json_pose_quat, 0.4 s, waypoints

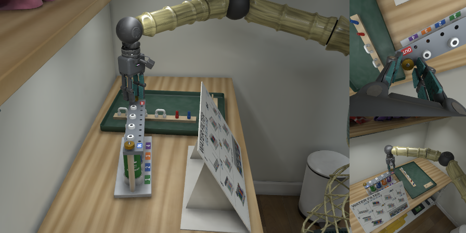R 933 -140 1002, -1 0 -100, 66 75 0, 36. Base. Camera 815 1047 1557, -2 -88 -48, -100 2 0
{"arm": {"position": [0.933, -0.140, 1.002], "rotation": [0.005, -0.353, -0.936, 0.001], "gripper": 0.036}, "base": [0.000, 0.000, 0.000]}

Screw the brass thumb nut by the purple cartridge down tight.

{"arm": {"position": [0.933, -0.140, 1.001], "rotation": [0.005, -0.544, -0.839, -0.001], "gripper": 0.000}}
